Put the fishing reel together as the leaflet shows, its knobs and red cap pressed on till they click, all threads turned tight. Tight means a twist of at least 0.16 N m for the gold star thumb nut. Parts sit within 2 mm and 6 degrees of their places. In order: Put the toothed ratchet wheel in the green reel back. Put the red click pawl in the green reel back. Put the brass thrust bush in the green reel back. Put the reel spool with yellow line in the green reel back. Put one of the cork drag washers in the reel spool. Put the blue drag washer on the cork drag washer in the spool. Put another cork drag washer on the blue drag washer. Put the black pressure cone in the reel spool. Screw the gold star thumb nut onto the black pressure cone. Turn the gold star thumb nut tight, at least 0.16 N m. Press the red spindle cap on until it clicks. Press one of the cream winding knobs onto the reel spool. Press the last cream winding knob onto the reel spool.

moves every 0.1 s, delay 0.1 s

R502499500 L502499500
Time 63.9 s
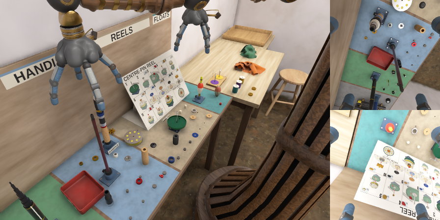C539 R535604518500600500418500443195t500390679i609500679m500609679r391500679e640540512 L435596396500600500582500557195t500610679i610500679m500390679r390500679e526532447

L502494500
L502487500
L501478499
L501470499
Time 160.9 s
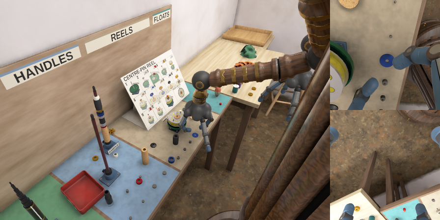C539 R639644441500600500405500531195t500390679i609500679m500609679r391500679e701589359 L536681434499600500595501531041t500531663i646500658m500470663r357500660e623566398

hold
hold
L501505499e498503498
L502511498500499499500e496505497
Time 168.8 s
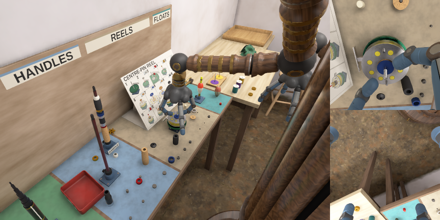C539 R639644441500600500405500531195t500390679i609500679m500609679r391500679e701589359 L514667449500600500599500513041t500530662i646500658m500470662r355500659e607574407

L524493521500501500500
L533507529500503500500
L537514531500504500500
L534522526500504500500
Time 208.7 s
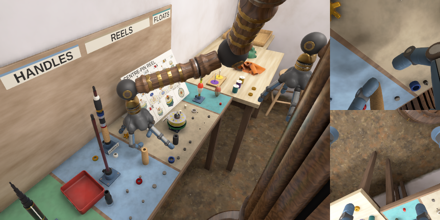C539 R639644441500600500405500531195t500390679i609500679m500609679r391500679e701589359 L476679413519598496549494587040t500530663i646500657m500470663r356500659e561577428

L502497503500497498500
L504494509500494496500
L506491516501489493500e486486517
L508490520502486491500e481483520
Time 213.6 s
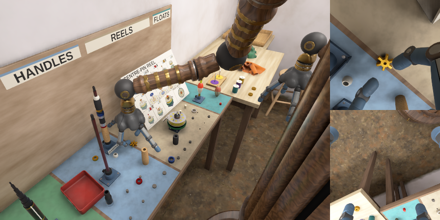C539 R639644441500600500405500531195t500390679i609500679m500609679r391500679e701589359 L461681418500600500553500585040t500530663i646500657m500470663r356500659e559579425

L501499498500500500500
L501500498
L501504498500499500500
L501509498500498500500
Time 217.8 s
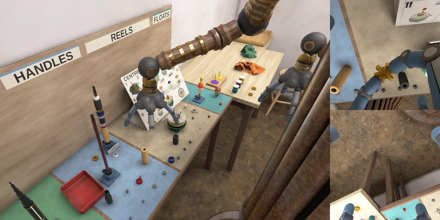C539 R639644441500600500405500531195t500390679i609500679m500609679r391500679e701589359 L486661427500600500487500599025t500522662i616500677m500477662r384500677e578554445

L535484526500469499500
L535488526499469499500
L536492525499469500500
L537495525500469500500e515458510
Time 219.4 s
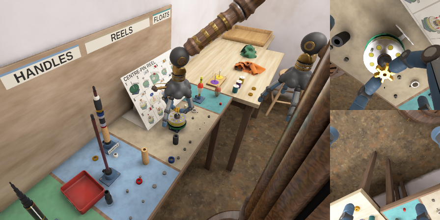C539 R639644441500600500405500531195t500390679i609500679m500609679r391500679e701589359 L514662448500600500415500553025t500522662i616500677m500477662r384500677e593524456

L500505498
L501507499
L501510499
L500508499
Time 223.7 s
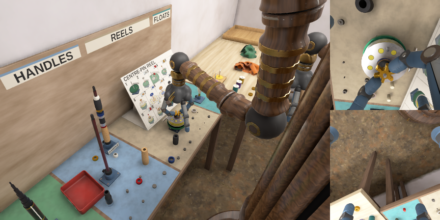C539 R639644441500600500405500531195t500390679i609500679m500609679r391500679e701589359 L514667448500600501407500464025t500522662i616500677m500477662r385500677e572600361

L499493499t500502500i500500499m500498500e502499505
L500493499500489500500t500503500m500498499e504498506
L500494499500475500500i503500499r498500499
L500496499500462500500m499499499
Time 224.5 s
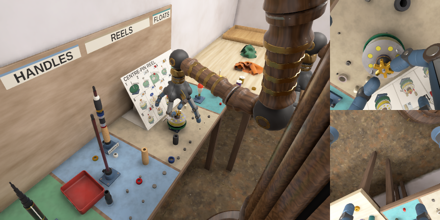C539 R639644441500600500405500531195t500390679i609500679m500609679r391500679e701589359 L514664448500600500448500415032t500526662i618500676m500474662r383500676e580597368

L500499499500443501500i515500489r486500491
L501499499500443501500i510500492r491500494e531481534
L501499499500444500500i507500494r493500495
L500499499500448500500r494500495
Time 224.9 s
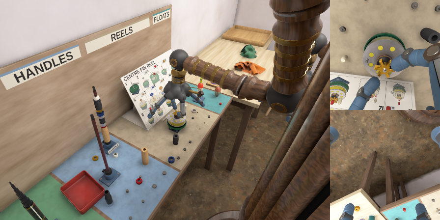C539 R639644441500600500405500531195t500390679i609500679m500609679r391500679e701589359 L514664448500600500542500409033t500526662i642500661m500473663r360500663e594590382

L500499499500454501500e519480530
L500500499499458501500
L500500499500454500500e515477532
L501499499500448500500
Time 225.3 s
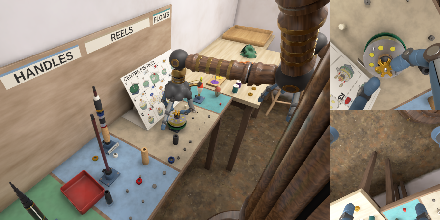C539 R639644441500600500405500531195t500390679i609500679m500609679r391500679e701589359 L514664448500600500592500461033t500526662i646500658m500473663r355500658e603581397

L501499499499444501500
L501499500499443501500
L500499499500444501500
L500499498500444500500
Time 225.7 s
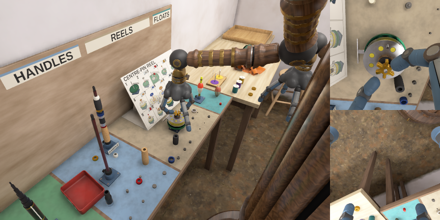C539 R639644441500600500405500531195t500390679i609500679m500609679r391500679e701589359 L514664448500600500591500542033t500526662i646500658m500473663r355500658e608566416

L500500499500443500500
L500502500499445501500
L501505500499463501500
L501508499500486500500
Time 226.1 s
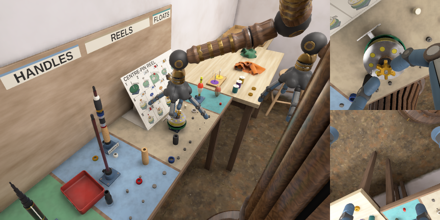C539 R639644441500600500405500531195t500390679i609500679m500609679r391500679e701589359 L514665448500600500527500596033t500526662i646500658m500473663r355500658e606549435

L500506498
hold
L501500499
hold
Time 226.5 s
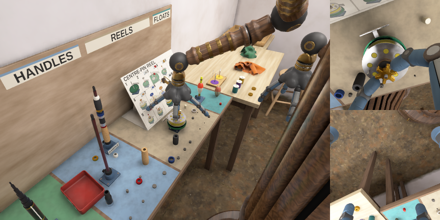C539 R639644441500600500405500531195t500390679i609500679m500609679r391500679e701589359 L514667448500600500515500599033t500526662i646500658m499473663r355500658e604547438

hold
hold
Lt500496501m500505500
L500499499
Lt500495500m500501499
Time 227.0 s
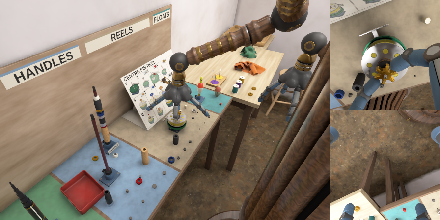C539 R639644441500600500405500531195t500390679i609500679m500609679r391500679e701589359 L514667448500600500515500599033t500526662i646500658m500473663r355500658e604547437

Lt500499499m501503498
Lt500496496i496500504m501508494r504500503
Lt500493494i492500506m501514491r507500506
L500499499500505500500r508500506
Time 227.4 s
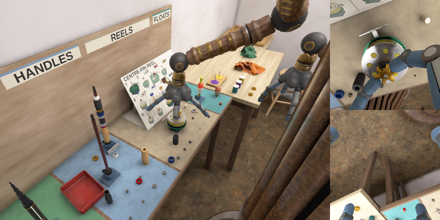C539 R639644441500600500405500531195t500390679i609500679m500609679r391500679e701589359 L514667448500600500515500599028t500523663i645500658m500475663r355500658e604547437

L500498499500519501500t500493495i492500506m501511493r508500506
L499498499500534501500t500493495i492500506m501511493r508500506
L499498499500546500500i492500505r508500505
L499498499500554500500t500492495i492500505r508500505
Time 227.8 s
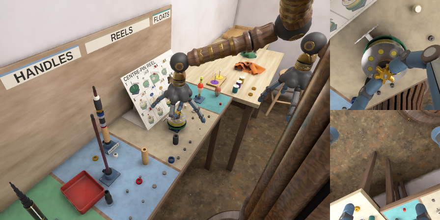C539 R639644441500600500405500531195t500390679i609500679m500609679r391500679e701589359 L514667448500600500542500591023t500522662i635500666m499479661r365500666e607553431

L499499499501557500500i492500505r508500505
L499499499501558499500i492500505r507500504
L499498499500558499500i491500505r507500504
L499499498500557500500i491500504m502511494r507500504
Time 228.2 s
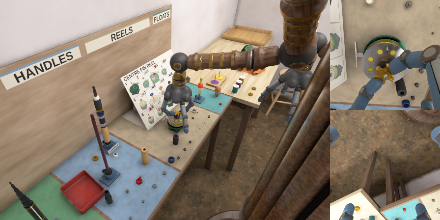C539 R639644441500600500405500531195t500390679i609500679m500609679r391500679e701589359 L514667448500600500598500518023t500521662i624500673m499479661r375500672e608570412

L499499498501557500500i493500503r506500503
L499499498500557499500r506500503
L499499499500557499500e470532454
L499499499500558499500
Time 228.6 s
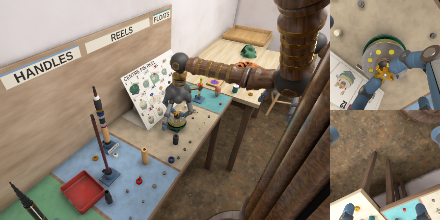C539 R639644441500600500405500531195t500390679i609500679m500609679r391500679e701589359 L514667448499600500578500437022t500521662i616500676m500479662r382500676e601584391

L499499498500558499500
L499499498500557499500
L499499499500557499500
L499499499500557499500
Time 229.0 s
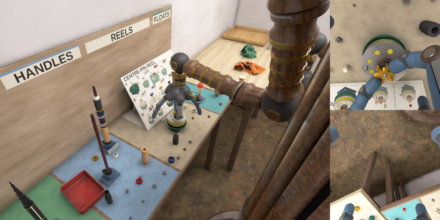C539 R639644441500600500405500531195t500390679i609500679m500609679r391500679e701589359 L514667448499600500501500400022t500521662i616500677m501479662r384500677e587595374

L499499498500556499500t500491494m499512493e472510479
L498499498500554499500
L498499499500553500500
L498499499500549500500e483504490
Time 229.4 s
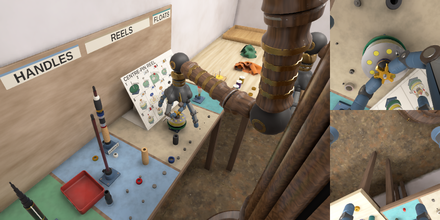C539 R639644441500600500405500531195t500390679i609500679m500609679r391500679e701589359 L514667448500600500426500433022t500521662i616500677m500479662r384500677e576599365

L499499499500530500500
hold
hold
hold
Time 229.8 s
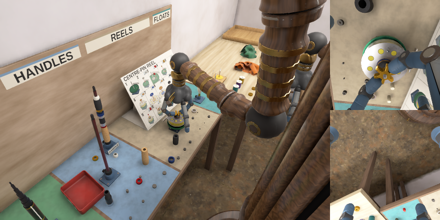C539 R639644441500600500405500531195t500390679i609500679m500609679r391500679e701589359 L514667448500600500407500464022t500521662i616500677m500479662r384500677e572600362

L498497499t500496497m500506496
L498495499t500499500m500501500e501499503
L499493499t500501500m500499500e504499505
L499491499500497500500t500502499m500499499e504499505
L499491499500485500500t500502498m500499498
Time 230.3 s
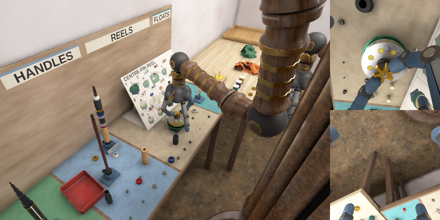C539 R639644441500600500405500531195t500390679i609500679m500609679r391500679e701589359 L514667448500600500407500464025t500522664i616500677m500477664r384500677e574599363

L500494499500471500500t500503499m499499498
L500497499500458500500m498499499
L500498499500449500500i502500499m498499499r498500499e519494515
L501500499500445500500i515500492r485500492
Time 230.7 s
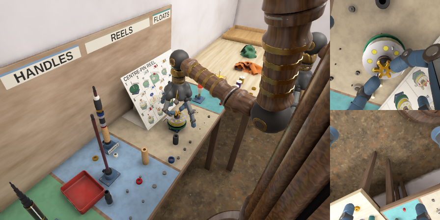C539 R639644441500600500405500531195t500390679i609500679m500609679r391500679e701589359 L514664448500600500422500438030t500524662i616500677m501475662r384500677e578598367

L500500499500444501500t500501501i521500488m500499501r479500488
L500499499500443501500m500499501r480500488
L501499499500443500500t500501501i514500490r484500489e531481534
L501499499500443501500i511500492r490500492
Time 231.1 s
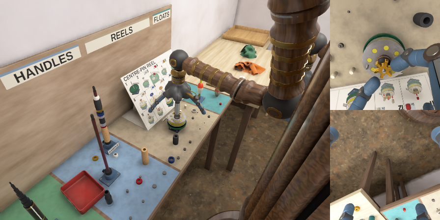C539 R639644441500600500405500531195t500390679i609500679m500609679r391500679e701589359 L514664448500600500506500400032t500526662i634500667m500474663r365500666e590593378

L500499499500444501500i508500493r494500495
L500499499500450501500r498500498e520479532
L500499499500456500500i501500499r496500497
L500499498500457500500i505500496r497500497
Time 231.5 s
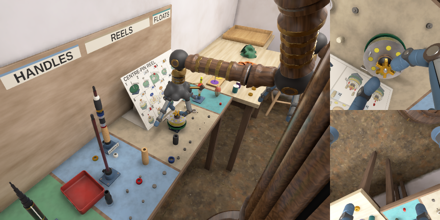C539 R639644441500600500405500531195t500390679i609500679m500609679r391500679e701589359 L514664448500600500578500437033t500526663i643500661m500474663r356500660e602583394

L500499499500452501500i505500496r498500498
L501500500499447501500
L501500500499444500500
L500499499500443500500
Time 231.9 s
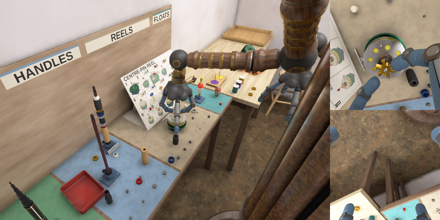C539 R639644441500600500405500531195t500390679i609500679m500609679r391500679e701589359 L514664448500600500600500506033t500526663i646500658m500474663r354500657e608570411

L500499499500443501500
L500499499499444501500
L501500499499444500500
L501502499500449500500
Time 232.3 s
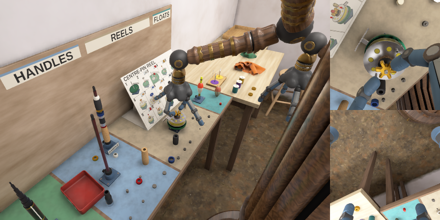C539 R639644441500600500405500531195t500390679i609500679m500609679r391500679e701589359 L514664448500600500560500580033t500526663i645500659m500474663r354500657e607552431

L500506499500470501500
L500508499
L500505499500499500500
L501501499500500500500
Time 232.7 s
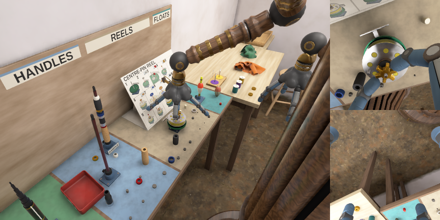C539 R639644441500600500405500531195t500390679i609500679m500609679r391500679e701589359 L514667448500600500515500599033t500526663i645500659m500473663r354500657e603544441

hold
hold
hold
hold
hold
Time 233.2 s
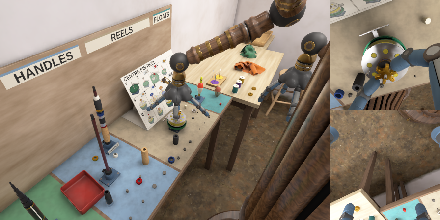C539 R639644441500600500405500531195t500390679i609500679m500609679r391500679e701589359 L514667448500600500515500599033t500526663i645500659m500473663r354500657e603544441

L499500499
hold
Lm501500500
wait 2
Lt500495500
hold
Lt500495500
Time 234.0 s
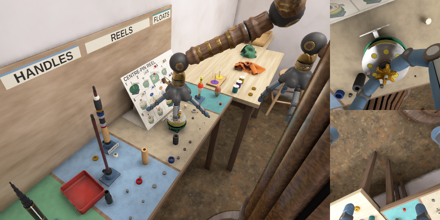C539 R639644441500600500405500531195t500390679i609500679m500609679r391500679e701589359 L513668448500600500515500599033t500525663i645500659m500473663r354500657e603544441

Lt500499499i501500499m500504498r501500501
L500499499t500496496i498500501m500509494r506500505
Lt500493494i494500505m500514491r507500506
L500499499500509500500i492500507m500514491r508500506
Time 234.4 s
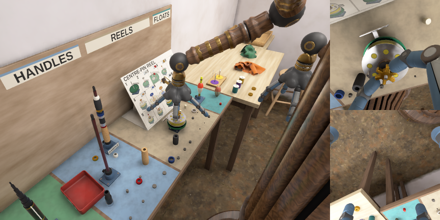C539 R639644441500600500405500531195t500390679i609500679m500609679r391500679e701589359 L514668448500600500515500599028t500522662i641500662m500474662r357500660e603544441

L500499499500524500500t500494496i493500505m501511494r508500506
L500498499500538500500t500495497i494500504m502509495r508500506
L500498499500549500500t500494496i495500503m502510494r508500505
L500499499501556500500t500493495i493500504m501512493r508500505
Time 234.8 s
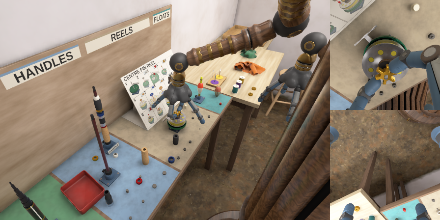C539 R639644441500600500405500531195t500390679i609500679m500609679r391500679e701589359 L514668448500600500555500584026t500522662i632500669m499476662r366500667e606551434

L500499499501558500500i493500504r508500505
L499499498500557500500t500492495i492500504m501513493r508500505
L499499499500557500500t500491495i493500504m502510494r509500505
L499499499500557499500i494500503r508500504
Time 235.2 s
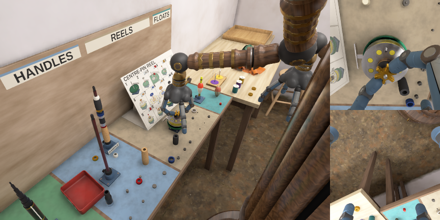C539 R639644441500600500405500531195t500390679i609500679m500609679r391500679e701589359 L514668448499600500599501512023t500522662i623500673m499479661r376500673e608568414

L499499499500557499500i494500503
L498499499501557499500t500491494m502510494r505500502
L498499499501558499500
L498499499501558500500
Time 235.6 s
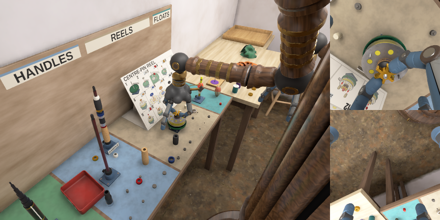C539 R639644441500600500405500531195t500390679i609500679m500609679r391500679e701589359 L514668448500600500573500432022t500521662i617500677m500479661r383500677e601583394

L498499499500557500500e465526458
L498499499500557499500
L498499499500557499500
L498499499500556499500
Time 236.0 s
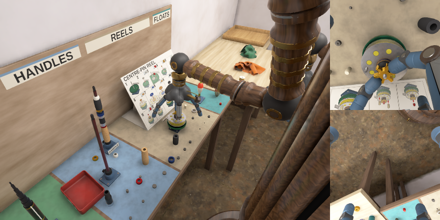C539 R639644441500600500405500531195t500390679i609500679m500609679r391500679e701589359 L514668448500600500494500400022t500521662i617500677m501479661r385500677e588594375

L498499499500555499500
L498499499500554500500e474508482
L498499499500553500500t500491494i499500500m498510494
L499499499500544499500
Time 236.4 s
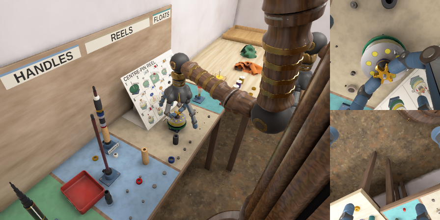C539 R639644441500600500405500531195t500390679i609500679m500609679r391500679e701589359 L514668448499600500422499437022t500520662i617500677m502479661r385500677e577599365

L498499499500523499500
hold
hold
L499497499t500493495m499510495
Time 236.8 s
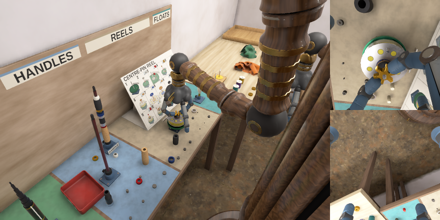C539 R639644441500600500405500531195t500390679i609500679m500609679r391500679e701589359 L514668448500600500407500464022t500520662i616500677m501478661r385500677e573600363

L499495499t500497498m500504498
L498493499t500500499m500500499e504499504
L499491499500497501500t500501499m500499499e506498506
L499491499500485501500t500502499m500499498
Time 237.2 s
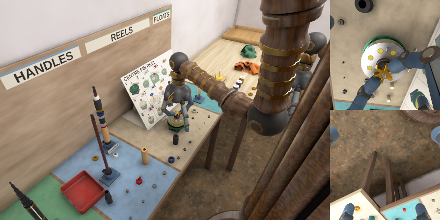C539 R639644441500600500405500531195t500390679i609500679m500609679r391500679e701589359 L514667448501600500407500464025t500521663i616500677m501476663r385500677e574599364

L498491499501471500500t500501498m499499499
L500496499501458500500t500503500m498498499
L500499499500449500500t500503500i505500497r494500497
L500500499499445500500t500503500i516500491r484500491e524490523
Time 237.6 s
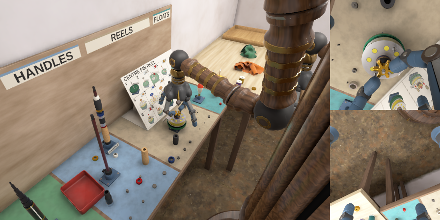C539 R639644441500600500405500531195t500390679i609500679m500609679r391500679e701589359 L513664448500600501428501431028t500523662i616500677m501475662r385500677e580598368

L500500499500443500500i517500491m500499501r483500491
L501499499500443500500i521500487r484500490
L501499499500444501500t500501501i516500489r487500491
L500499499500449501500i511500491r488500491
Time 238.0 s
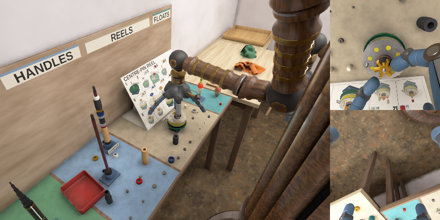C539 R639644441500600500405500531195t500390679i609500679m500609679r391500679e701589359 L514664448501600500516500401033t500526662i637500665m500473662r366500667e592591381

L501499499500456500500r491500493e520481530
L500499499499458500500i502500498r494500495e514484524
L500499499499452501500i503500497
L500499499500446501500i503500497
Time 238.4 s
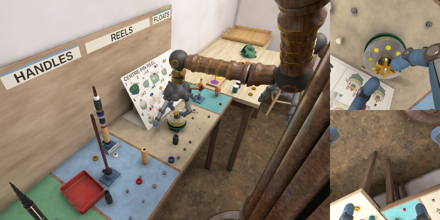C539 R639644441500600500405500531195t500390679i609500679m500609679r391500679e701589359 L513664448500600500577500436034t500527663i641500662m500473663r355500658e602582395

L501500499500444500500i505500496
L501499499500444500500i505500496
L500499499499443501500
L500499499499443501500
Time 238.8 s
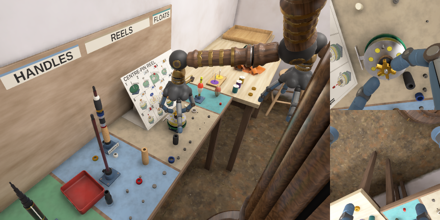C539 R639644441500600500405500531195t500390679i609500679m500609679r391500679e701589359 L514664448501600501599499516034t500527663i644500660m500473663r354500658e608567415

L500499499500443500500
L500499499500443500500i501500499
L501501499499444500500
L501503499499449501500
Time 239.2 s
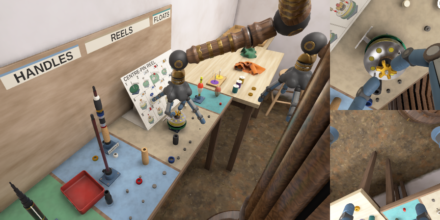C539 R639644441500600500405500531195t500390679i609500679m500609679r391500679e701589359 L513665448501600501550499586034t500527663i646500658m500473663r354500658e606550434

L500506499500470501500
L500507499500491500500
L501505499
hold
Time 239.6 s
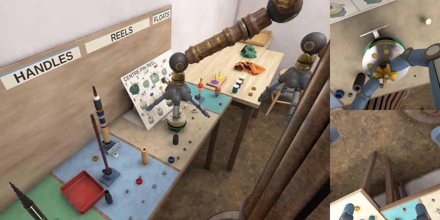C539 R639644441500600500405500531195t500390679i609500679m500609679r391500679e701589359 L513667448500600500515500599034t500527663i646500658m500473663r354500658e601542443

hold
Lt500499500
Lt500495500
hold
Lt500495500
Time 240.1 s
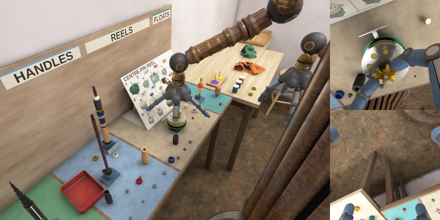C539 R639644441500600500405500531195t500390679i609500679m500609679r391500679e701589359 L514668448500600500515500599033t500525663i646500658m500473663r354500658e601542443

Lt500499499m500503499
Lt500496496i496500504m500508495r505500504
Lt500493494i493500506m500513492r508500506
L500499499500509500500t500492494i493500506m500514492r508500506
L500498499500523500500t500492495i492500506r508500506
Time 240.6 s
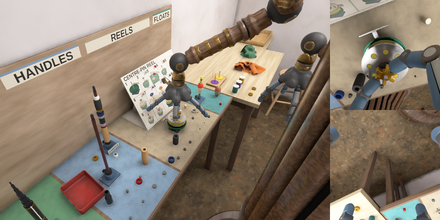C539 R639644441500600500405500531195t500390679i609500679m500609679r391500679e701589359 L514668448500600500515500599028t500522662i643500660m500474662r358500661e601542443

L500498499500538500500t500493496i492500506m501511494r508500506
L500499499501550500500t500493495i492500506m501512493r508500505
L500499499501555500500i492500505r508500505
L499499498501557500500t500492495i492500505m501513493r508500505
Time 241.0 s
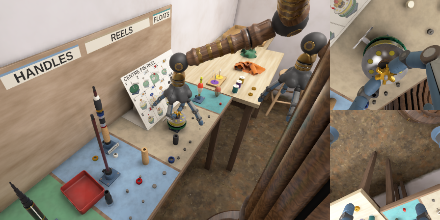C539 R639644441500600500405500531195t500390679i609500679m500609679r391500679e701589359 L514668448500600500564500577026t500521662i634500668m500476662r368500668e606553432

L499499498501557500500i493500504r507500504
L499499498500557500500t500491495i492500504r508500504
L498499499500557500500t500490494r508500504
L498499499501557500500i494500503
